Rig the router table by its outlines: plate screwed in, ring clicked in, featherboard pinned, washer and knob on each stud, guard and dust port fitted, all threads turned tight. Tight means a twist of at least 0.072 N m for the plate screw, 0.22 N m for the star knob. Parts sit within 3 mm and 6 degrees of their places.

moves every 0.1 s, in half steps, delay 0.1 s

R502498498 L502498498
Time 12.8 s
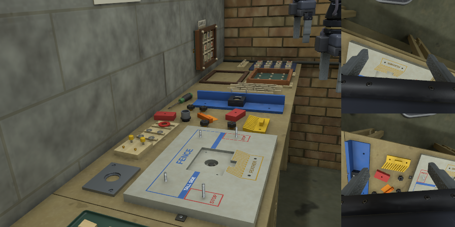C520 R614541520500600500485500401110e692493522 L599558436500600500486500401110e653491379

B503499497
B512495490
B525490482
B536486473
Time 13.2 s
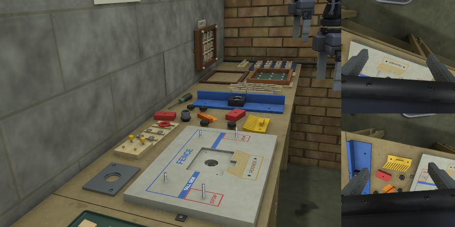C520 R613541523500600500483500401110e691493523 L596558439500600500484500401110e650491381

B545482466
B551479460
R502500502 B555477456
L502500502 B556477455
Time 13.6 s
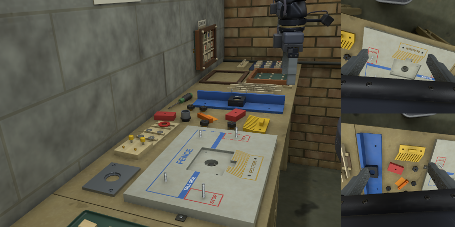C520 R603541543500600500473500404110e681493533 L577558462500600500473500404110e626491396

B555477457
B553478459
B547481464
B537486471
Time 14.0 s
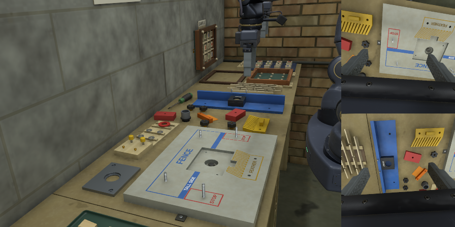C520 R595541569500600500460500408110e672493548 L559558491500600500461500408110e599491419

B526490479
B516494488
hold
hold
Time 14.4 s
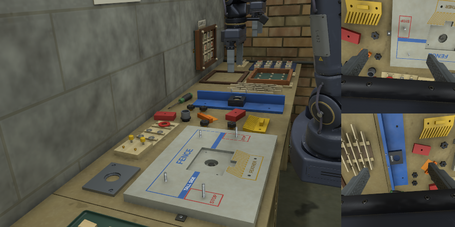C520 R593541579500600500456500410110e668493556 L553558503500600500456500410110e586491432

hold
hold
hold
R500514500500500500460 L500514498500500500460
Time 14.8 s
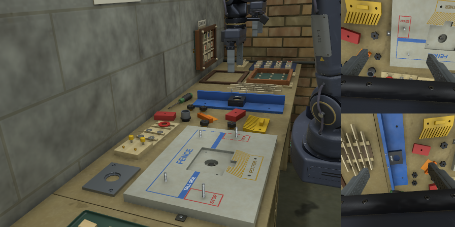C520 R593541578500600500456500410110e667493556 L553558502500600500456500410110e586491432

R500532498500498500460 L498532494500498500460
R486558506502492500460 L478554484500488500460
R466578517502482500500 L455566469500478500500
R446582527502472498460 L431566457500468500460
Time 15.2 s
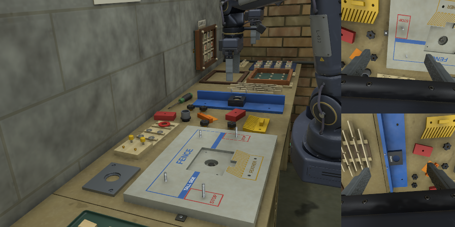C520 R590551580500600501460501408099e666493557 L549567500500600500462500408095e585491433

R429574535504466498460 L419558451500462500463
R421568539506462500460 L415550446502458502500
R417564543506458502465 L413546444502456502500
R415560542506456502500 L411546442500456500500
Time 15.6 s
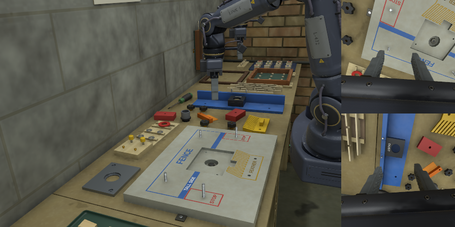C520 R574568588501600503486504401052e651496566 L531580490500600500490500400050e580493435

R413560544506456500500 L409546444500458500500
R413558544508458502500 L411542446500458502500
R411556544508456504500 L411542444500456502500
R409556544506456502500 L409542442500456502500
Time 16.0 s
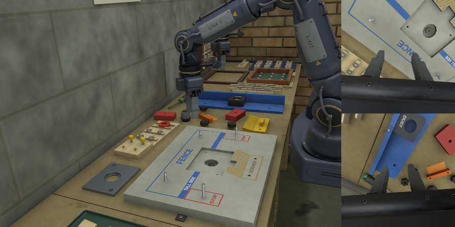C520 R555581598499600508519508402035e633504576 L510590478501600500523500403050e571496439

R411556544506456502500 L409542444500458500500
R411556544506456504500 L411540444500458500500
R411554544506458506500 L411540444500456502500
R411556544506458506500 L411542444500456502500
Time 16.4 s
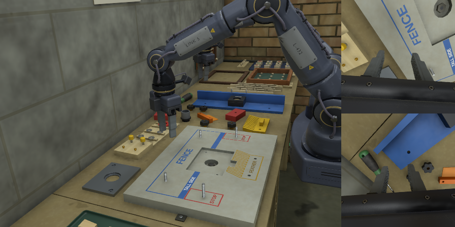C520 R535594608495599510550512414035e615517583 L490599466501600500554500416050e558504443

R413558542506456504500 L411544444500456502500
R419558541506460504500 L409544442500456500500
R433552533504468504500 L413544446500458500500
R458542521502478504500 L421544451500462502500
